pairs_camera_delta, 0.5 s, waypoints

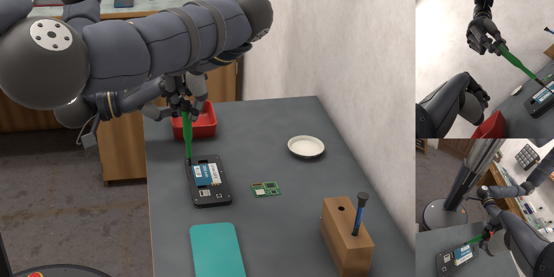R -35 -44 910, 2 80 60, -80 -35 49, 2, tips 15 35 124, 16 59 125, 6 45 63, -10 43 56, -22 42 50. L -31 -58 1036, 85 30 43, -50 68 53, 0, tips 21 -44 80, 18 -48 125, 6 -43 74, -10 -40 67, -22 -39 60. Base. Camera 1489, -1 -83 -56

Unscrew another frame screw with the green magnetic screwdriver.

R: position x=-1 y=+3 z=+1 rotation rx=-0.9 ry=-32.0 rz=-21.0 grip=-2 thumb thumb_x=+2 thumb_y=+18 thumb_z=-7 index index_x=+3 index_y=-20 index_z=-8 middle middle_x=+0 middle_y=+0 middle_z=+0 ring ring_x=+0 ring_y=-1 ring_z=+0 little little_x=+0 little_y=+0 little_z=+0 | L: position x=+0 y=+0 z=+0 thumb thumb_x=+0 thumb_y=+0 thumb_z=-1 index index_x=+0 index_y=+0 index_z=+0 middle middle_x=+0 middle_y=+0 middle_z=+0 ring ring_x=+0 ring_y=+0 ring_z=+0 little little_x=+0 little_y=+0 little_z=+0 | base forward=+0 left=+0 turn_left=+0.0
